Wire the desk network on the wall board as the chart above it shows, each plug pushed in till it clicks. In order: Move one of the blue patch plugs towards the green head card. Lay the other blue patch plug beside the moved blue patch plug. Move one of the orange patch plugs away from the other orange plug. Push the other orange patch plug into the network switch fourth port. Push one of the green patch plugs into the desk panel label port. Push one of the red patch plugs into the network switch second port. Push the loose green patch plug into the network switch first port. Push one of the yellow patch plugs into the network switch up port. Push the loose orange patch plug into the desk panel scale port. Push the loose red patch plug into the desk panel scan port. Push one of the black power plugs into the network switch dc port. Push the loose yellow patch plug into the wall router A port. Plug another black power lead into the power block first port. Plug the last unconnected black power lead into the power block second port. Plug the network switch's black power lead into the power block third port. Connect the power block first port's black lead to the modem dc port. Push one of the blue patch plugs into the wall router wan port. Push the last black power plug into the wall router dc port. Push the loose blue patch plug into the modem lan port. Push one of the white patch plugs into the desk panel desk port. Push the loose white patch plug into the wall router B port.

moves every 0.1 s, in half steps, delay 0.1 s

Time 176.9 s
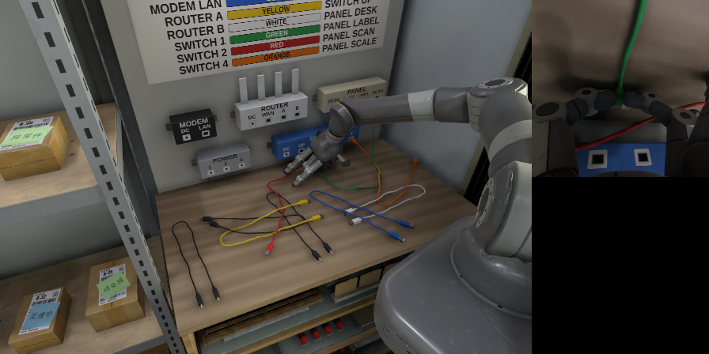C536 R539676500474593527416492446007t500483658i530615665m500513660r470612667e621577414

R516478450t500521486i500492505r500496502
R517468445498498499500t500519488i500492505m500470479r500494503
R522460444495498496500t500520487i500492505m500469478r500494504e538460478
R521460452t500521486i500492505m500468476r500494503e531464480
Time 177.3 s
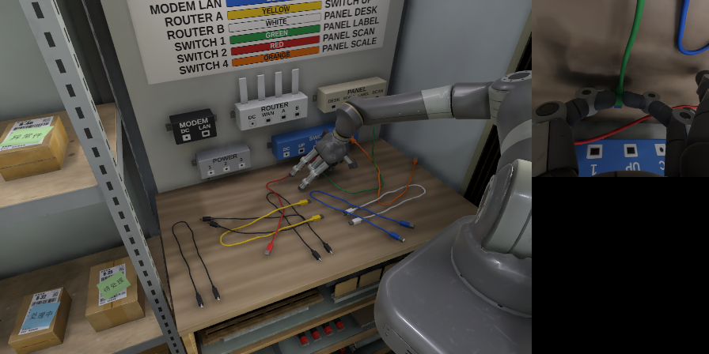C536 R542671490473593526417492445007t500482658i530606671m500512660r470605672e629572410

R515468465496500499500i500494503e521472486
R509482478496500499500r500499500e511486493
Rr500497501
R500500500t500519487i500497501m500470478r500496502
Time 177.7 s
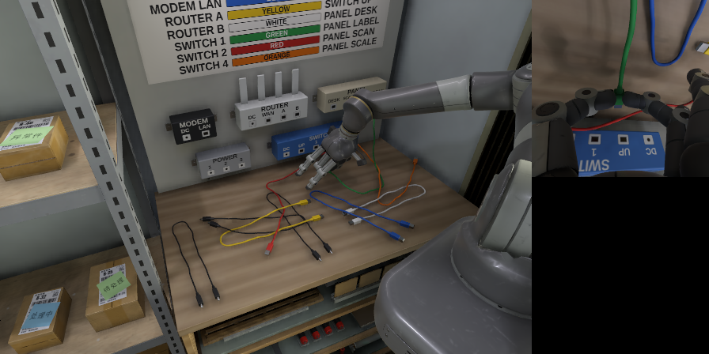C536 R546664481475594523417492445007t500482658i530598675m500512660r470599675e635566406

Rt500516490i500495502m500474483r500494503
Rt500513492i500500499m500478487r500499500
Ri500518490r500519489
Ri500520489
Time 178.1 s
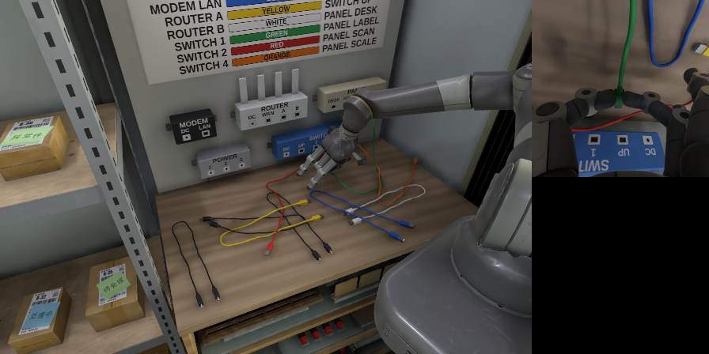C536 R546664481475594523417492445007t500482658i530594677m500512660r470594677e635566406

Ri500519488r500519488
Ri500517487r500517486
Ri500514489
hold
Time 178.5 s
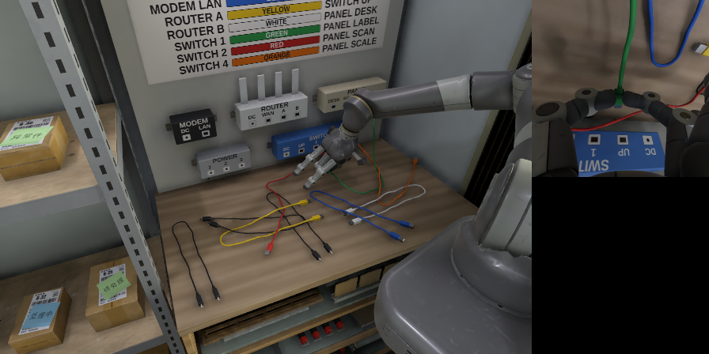C536 R546664481475594523417491445007t500482658i530617663m500512660r470618663e635566406

hold
hold
hold
R499484502500502500500
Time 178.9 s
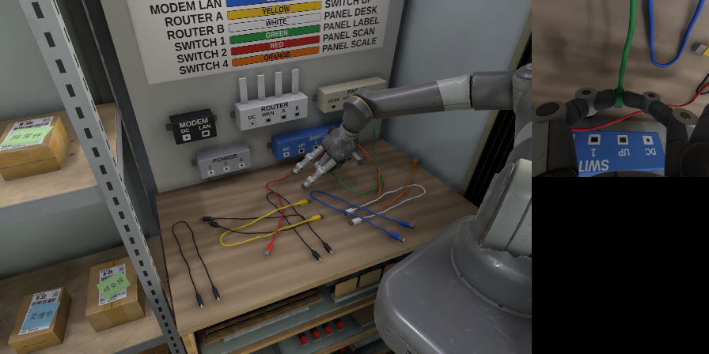C536 R546664481475594523417492445007t500482658i530627655m500512660r470626655e635566406

R501468509502504501500
R503456524508510500500
R503456539512518502500
R497476549514520502500e490496505
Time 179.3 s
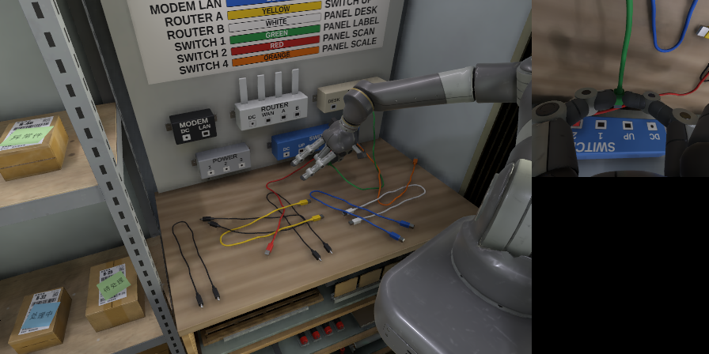C536 R546657485476593528414493449007t500482658i530627655m500512660r470626655e635562406

R495502557513518500500e479514514
R492522554508512500500
R488530545
R489528528
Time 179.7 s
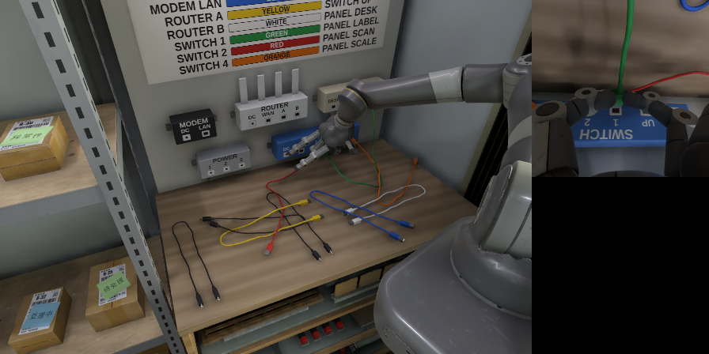C536 R545658497479590537409496459007t500482658i530627655m500512660r470626655e631564409

R493518517503500499500
R498508508
R499502502502500501500
hold
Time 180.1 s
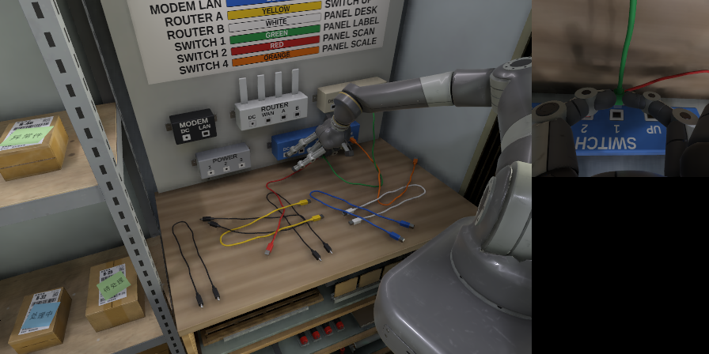C536 R544661501480590538409497459007t500482658i530627655m500512660r470626655e627567411

hold
R497496510
R493490517
R492492518
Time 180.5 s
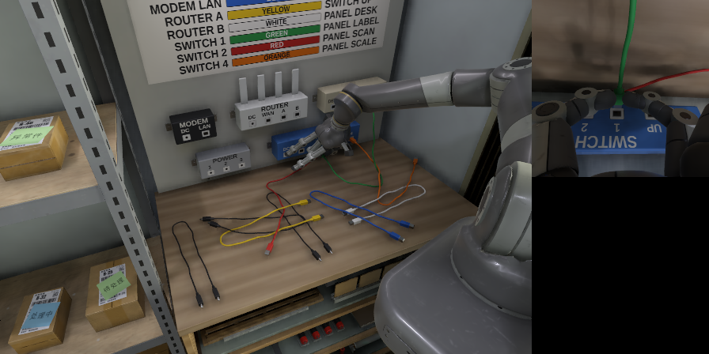C536 R543661502479590538409496460007t500482658i530627655m500512660r470626655e627567411

R494496519
R494498519
R494498519
R494498519
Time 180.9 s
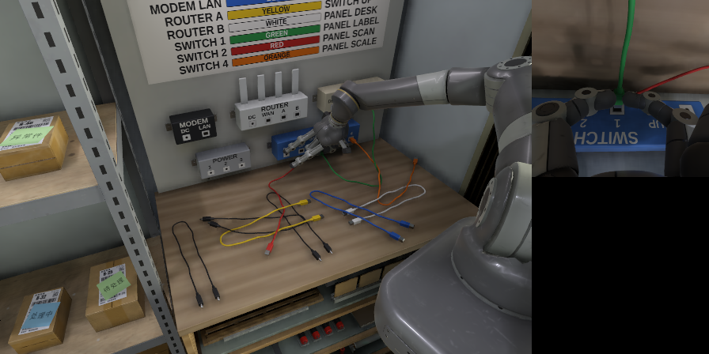C536 R542660504480590538408496461007t500482658i530627655m500513660r470626655e624567412

R497498518e497512501
R498500514508496502500
R498500514517498507500
R498500514520498508500
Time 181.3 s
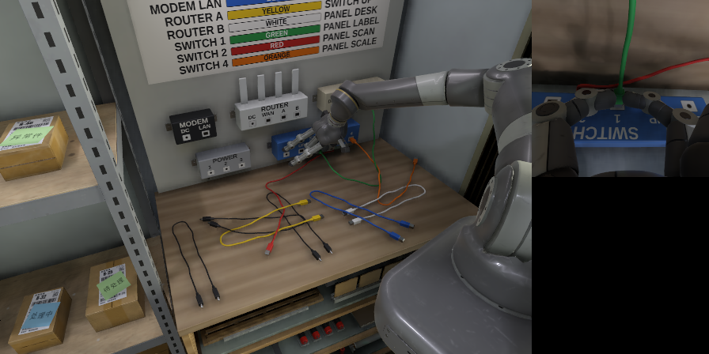C536 R542659506479588543408497461007t500483658i530627655m500513660r470626655e624568413

R498500512518498510500
R496500511510496507500
R496502511r500498503
R496502511501498503500
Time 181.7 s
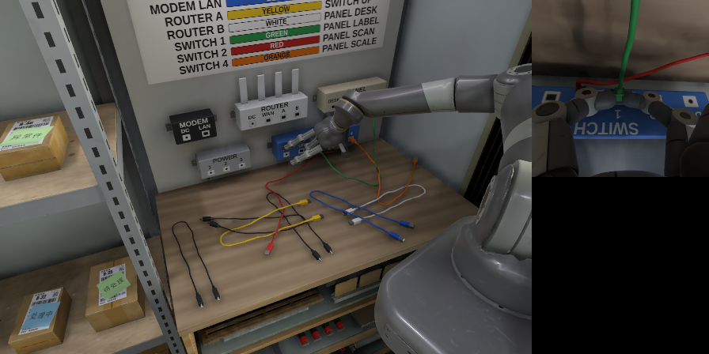C536 R541659507475582551408497460007t500483658i530627655m500512660r470626655e629570410

hold
Rr500500499
Rr500501499
R497504510
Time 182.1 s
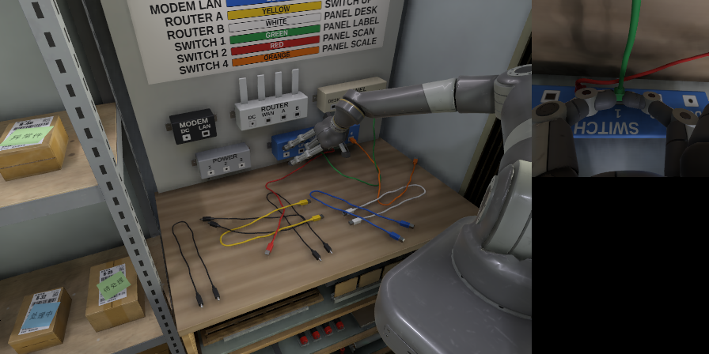C536 R541659507474582551409497459007t500483658i530627655m500512660r470626656e629570410

R495504515r500501499
R493506521
R491506522r500499501
R490504524
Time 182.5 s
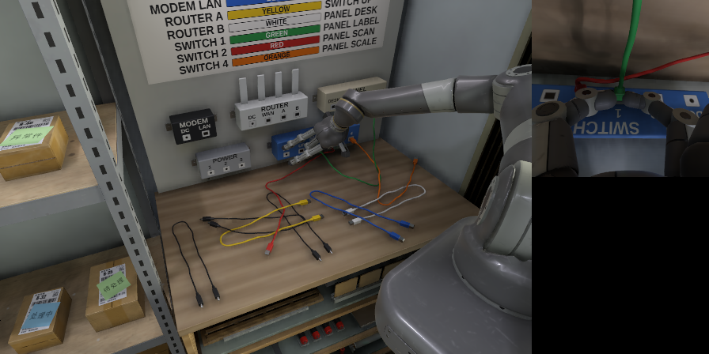C536 R541659508474582551409497459007t500483658i530627655m500513660r470628654e628570411

R490506524
R491506522r500496504
Rr500494506
R492508518r500492507
R495508509r500491508
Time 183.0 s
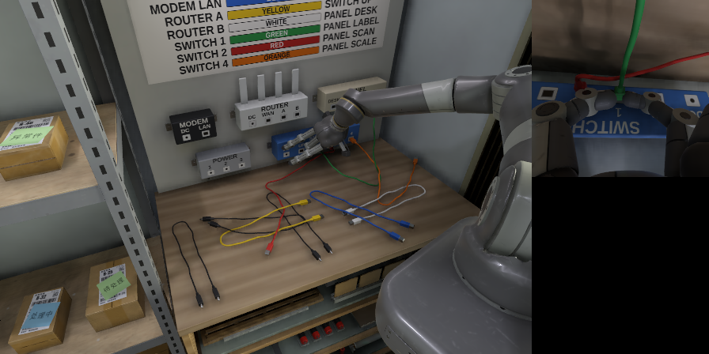C536 R541658509473582551410498457006t500483658i530627655m500513660r470628654e628570411

R500506500r500494505e503504499
R501506498e503506499
hold
hold
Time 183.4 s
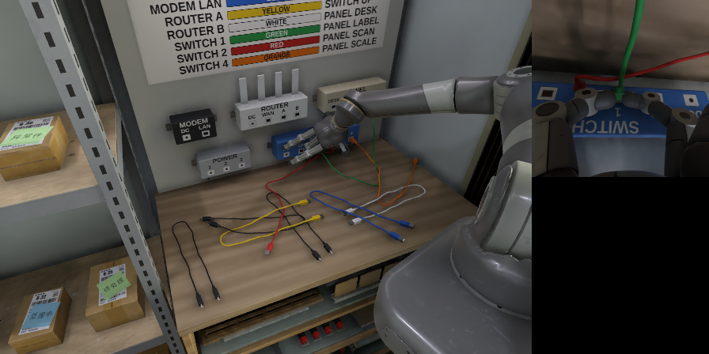C536 R541658508473581552410497457006t500482658i530627655m500512661r470627655e629571410

hold
Rt500510494m500483490r500500501
Rt500503498m500494497
R500506500t500499500m500501500
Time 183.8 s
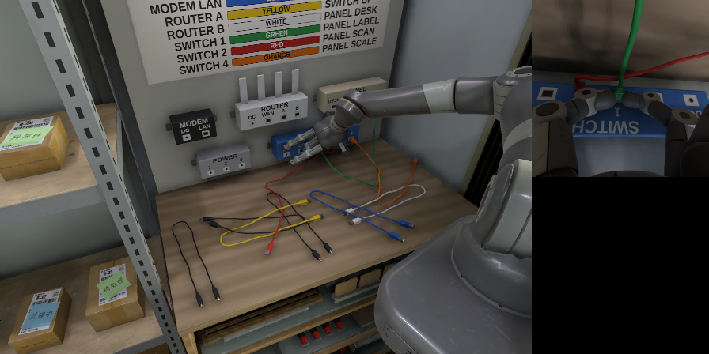C536 R541658508473581552410498457006t500482658i530627655m500512661r470627655e629571410

Rt500497500m500502500
Rt500496500m500503500
Rt500495500m500504499
Rt500492501i500499501m500509499r500498501
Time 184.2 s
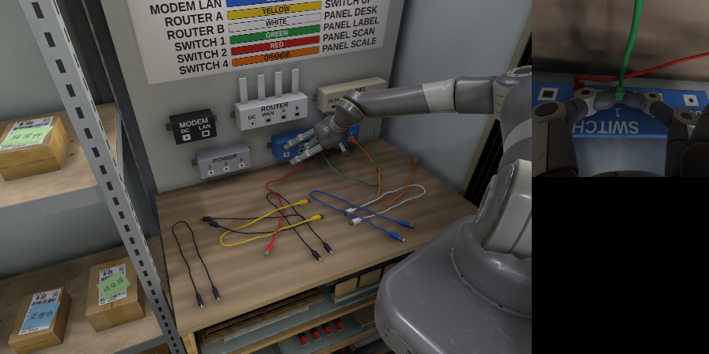C536 R541658508473581552410497457010t500481658i530627655m500514661r470627655e629570410

Rt500491501m500506499r500498502
Ri500498501m500504500r500498502
Rt500493501i500499501
Rr500497503
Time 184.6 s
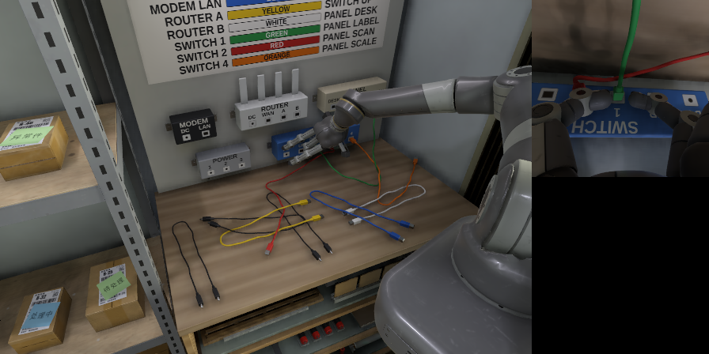C536 R541658508474582552409497458022t500475657i530625656m500521660r470627655e629570410

Rt500496502r500496504
R501504503t500497502
R502500501t500498502r500496504
R504494495t500499502r500497503
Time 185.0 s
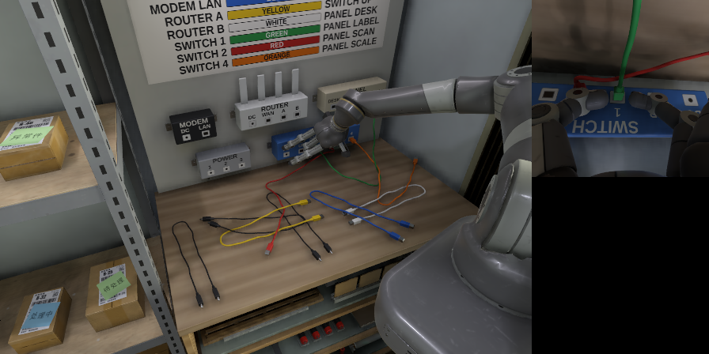C536 R541658508474582552409497458026t500472658i530625656m500521660r470626656e629570410

R510478480t500500501r500498502
R516462461t500502500
R518456441498506499500t500505499e535462475
R516458429496514499500r500501499e534460473
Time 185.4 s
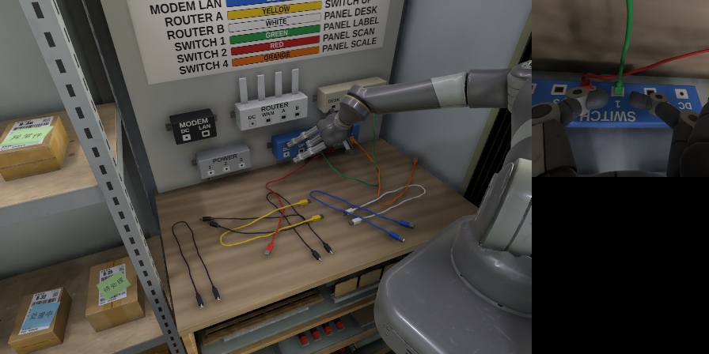C536 R544652502474582552409497460026t500472659i530625657m500521660r470624658e633566408

R502476427490530499500
R487494429484548499500
R468512434477566499500e434476536
R460522435475576500500e414492547
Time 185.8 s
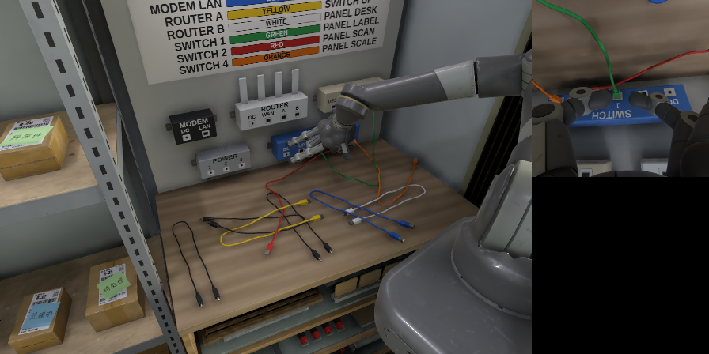C536 R544648486489586550401494488022t500476658i530625657m500521660r470623658e635557405

R455522436476580503500r500502498e413502544
R458520434477580507500e419512538
R456524432476582511500e439528529
R458526434479580514500e449540524
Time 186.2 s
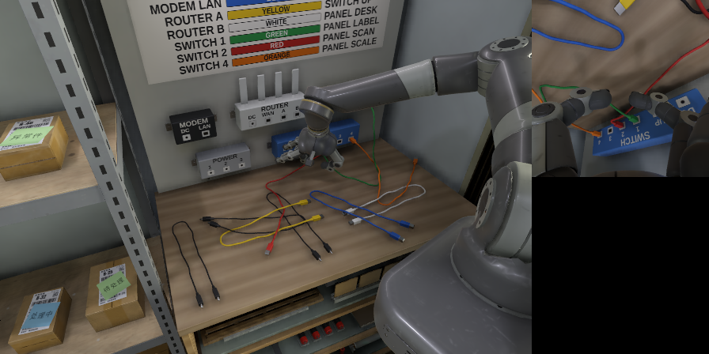C536 R535653471510594533413492548022t500476658i530625657m500521660r470623659e618558414

R460530439483576516500e466548516
R465532445486568517500e487554508
R473526458491550514500e494546505
R483516474497532510500e502528501
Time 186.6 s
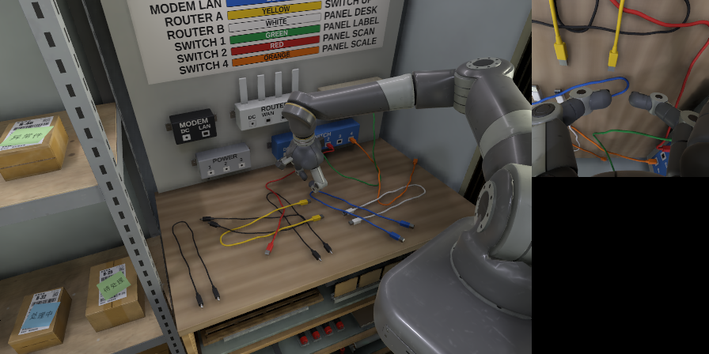C536 R527660458511598515453492588021t500477658i530625657m500521660r470623659e611568418

R492510487498516506500e501518503
hold
hold
hold
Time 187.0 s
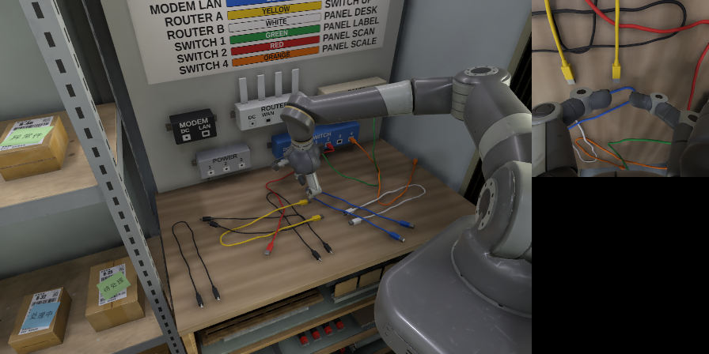C536 R525662455510599513463491592021t500477658i530625657m500521660r470623659e611572418

R495512496500498500500
R489528495
R485546493500498500500
R483556493500496500500e480536504
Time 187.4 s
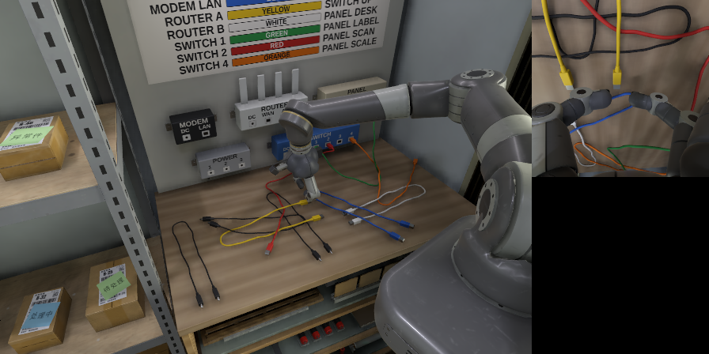C536 R523666455509599513462491592021t500477658i530625657m500521660r470623659e609574418

R489550495e487534502
R497538497e494526500
R500522500e498516499
R500512500e498512499
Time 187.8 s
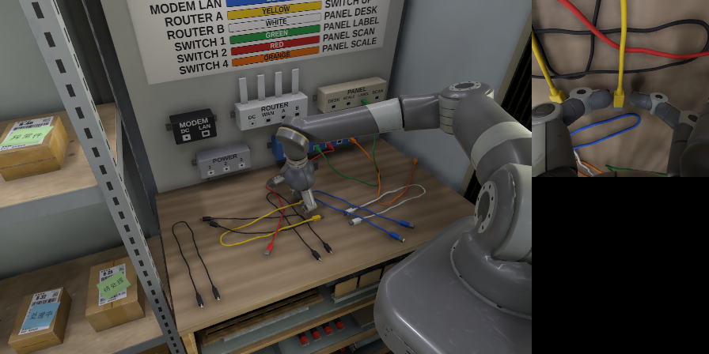C536 R521676454510599513461492592021t500477658i530625657m500521660r470623659e606581419

R500506500e503506499
hold
hold
R500500500t500504501m500495500r500502498
R500496500
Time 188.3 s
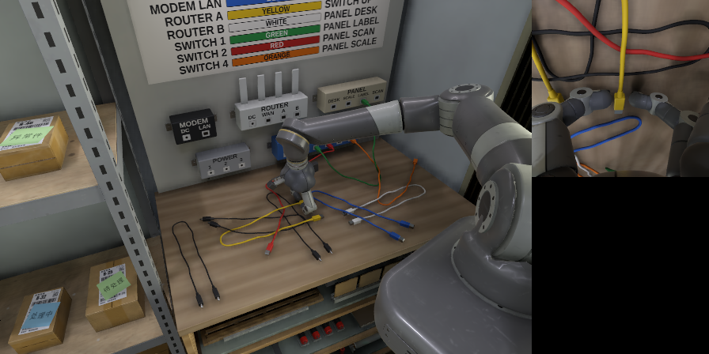C536 R521677454509599513461492592021t500477657i530625657m500521660r470623659e607582419

Rm500495500
Rt500504500m500495500
Rt500504500m500495500
R500498500t500502498i500499501m500495497
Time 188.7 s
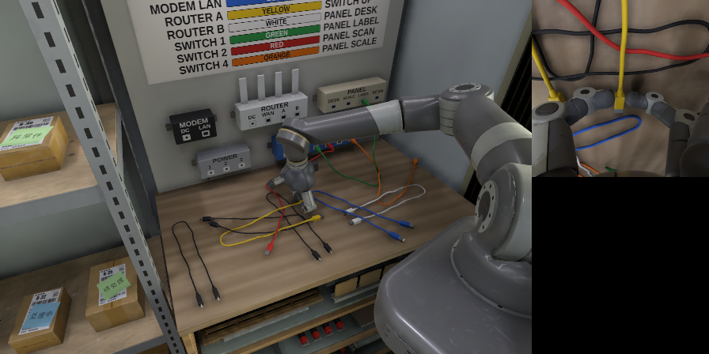C536 R521677454509599513461491592011t500481659i530625657m500516661r470622660e607582419

R500492500t500509493i500496503m500483489r500499500
R500482500t500516488i500493506m500473480r500496503
R500464500t500519488i500492506m500471479r500493506
R500452500t500519488i500492506m500470480r500494504
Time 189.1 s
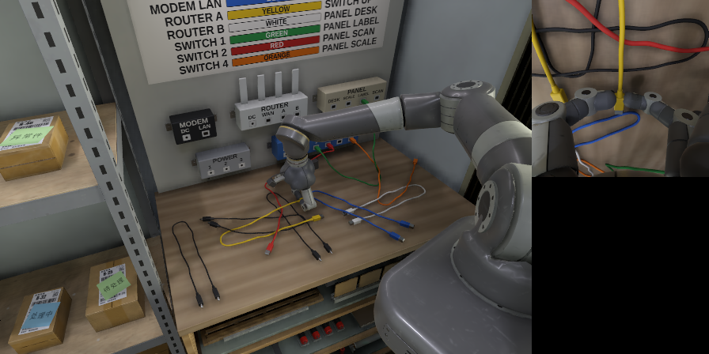C536 R521674454509599513461491592008t500483657i530620661m500514658r470616665e607580419

R500456500i500492506r500495503e502474501
R500468500i500492505r500496503e504486499
R500482500i500492505r500492505
Ri500492505
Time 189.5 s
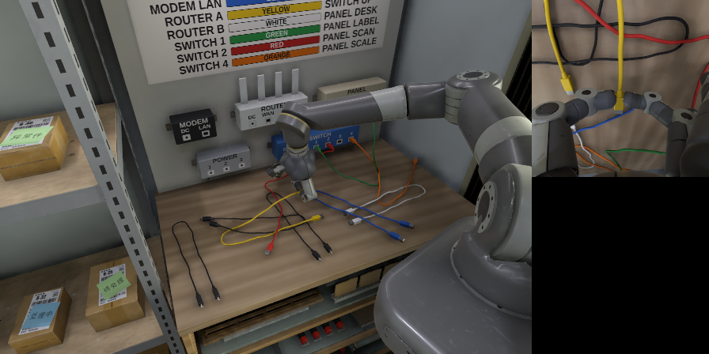C536 R521665454509599514461491591007t500483657i530610668m500513659r470610669e608575419

Ri500492505r500497502
Ri500492505r500497501
Ri500492504
Ri500509495r500508494
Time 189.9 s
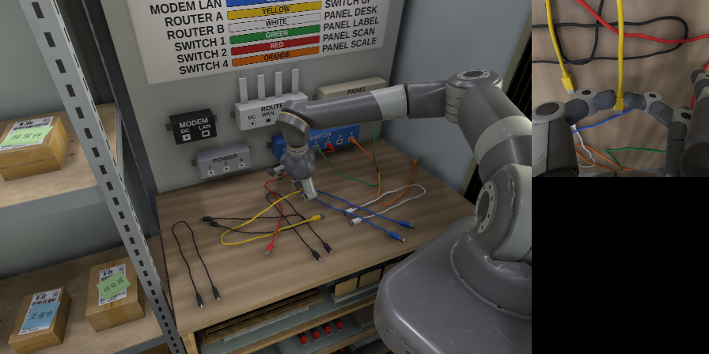C536 R521665454509599513461491592007t500483657i530601674m500513659r470603673e608574419

Ri500519488r500519487
Ri500519488r500518487
Ri500515488r500515488
Ri500511491
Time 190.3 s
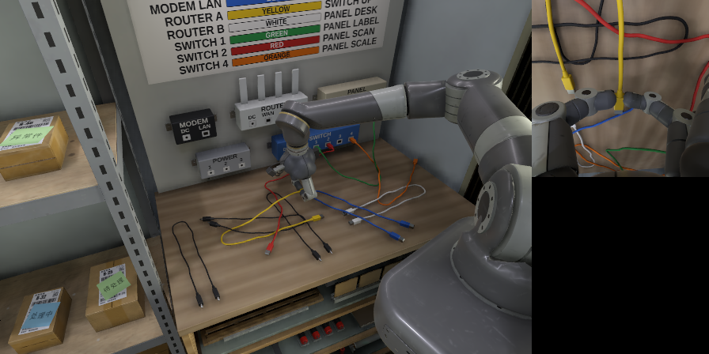C536 R521665454509599513461491592007t500483657i530618663m500513659r470619661e608574419

hold
Ri500507494
Ri500504496
hold
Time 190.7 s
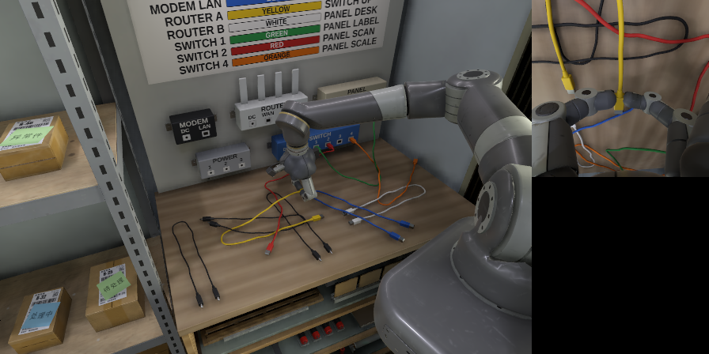C536 R521665454509599513461491592007t500483657i530625657m500513659r470626656e608574419

hold
R502492507501492498500
R506484514501482498500
R510474522501468498500
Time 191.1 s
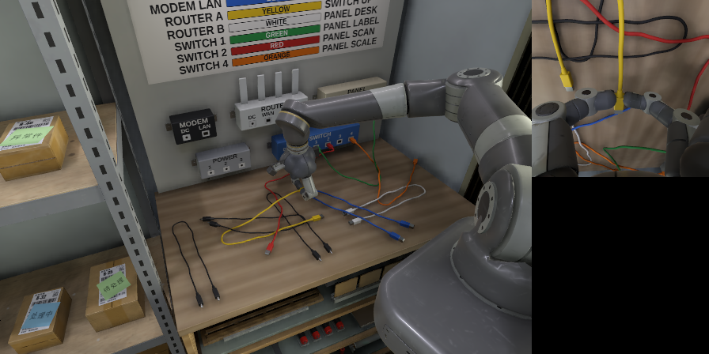C536 R522664455509599514456491590007t500483657i530626655m500513659r470626656e608573419

R516466530501454496500e516468495
R516466536502446494500e514466494
R516472543502440494500e517470493
R518482543504438495500e519476491
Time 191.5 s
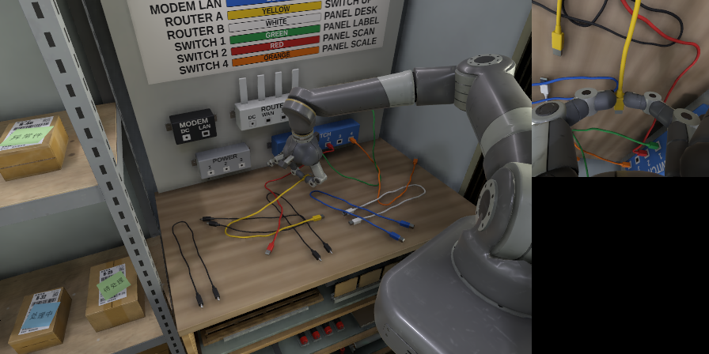C536 R525657462507598518426493567007t500483657i530626655m500513659r470626656e610566418

R520490544505438497500e524484491
R520498542503438497500e524492491
R520498544505438497500e524494491
R518500543507436498500e526502491
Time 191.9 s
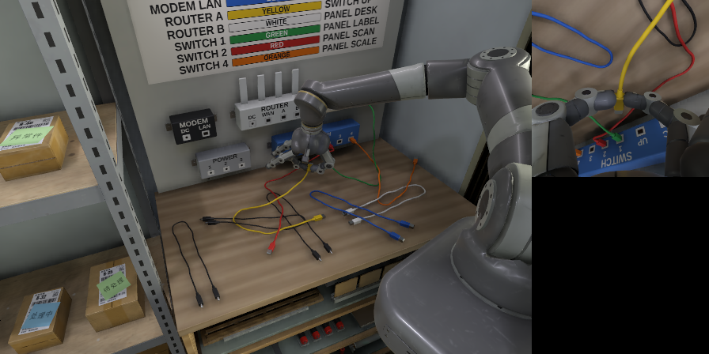C536 R529655472500598522403494524007t500483657i530626655m500513659r470626656e615563416

R520500544507438498500e526506491
R518502543506442500500e521506492
R513506544504446499500e516514495
R505510545504458499500
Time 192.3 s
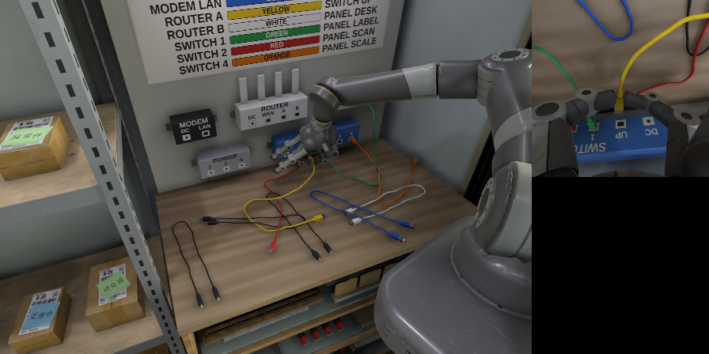C536 R533656482490597524403496477007t500483657i530626655m500513659r470626656e620563414

R498516547504472501500
R491522543502484501500
R487520540
R489516530
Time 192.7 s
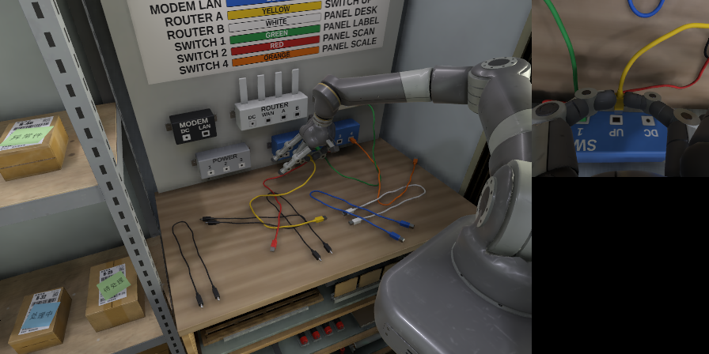C536 R532659492485596523409496459007t500483657i530626655m500513659r470626656e617567416

R492510518
R498504508
hold
R500500500
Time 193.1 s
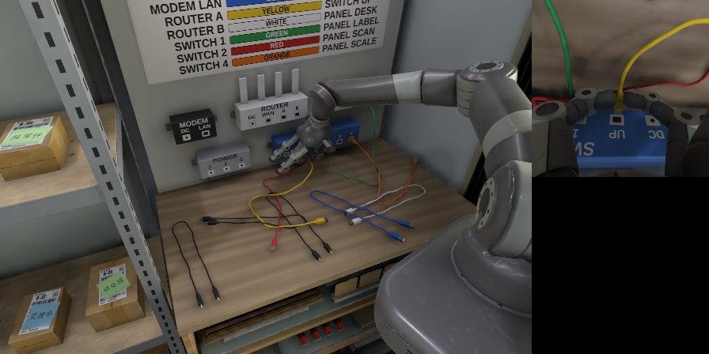C536 R530662495485596523409496459007t500483657i530626655m500513659r470626656e613570417

hold
hold
hold
hold
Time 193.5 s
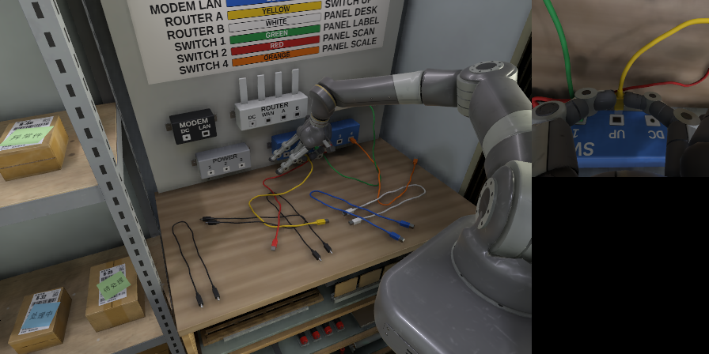C536 R530662495485596523409496459007t500483657i530626655m500513659r470626656e613570417

hold
R498496506
R496494511
R494496513
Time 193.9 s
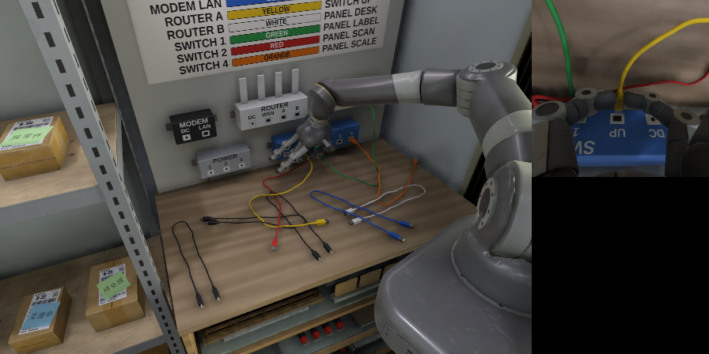C536 R530661496485596524409496459007t500483657i530626655m500513659r470626656e613570417

R494498513e488510505
R495498511
R497500510
R497500510
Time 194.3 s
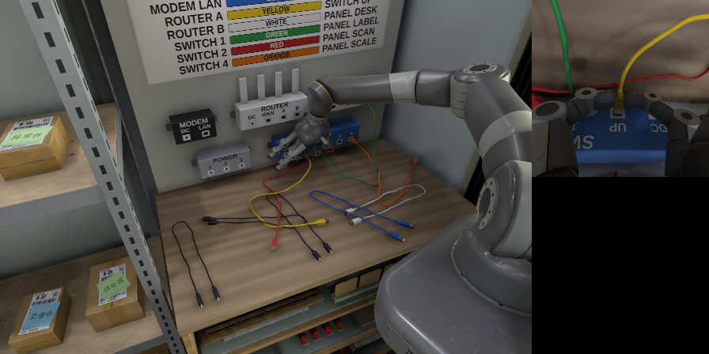C536 R529661499485596523409496459007t500483657i530626655m500513659r470626656e610571418

R498500508502500501500
R498498506513500506500
R498496506522500509500
R498494506526500512500
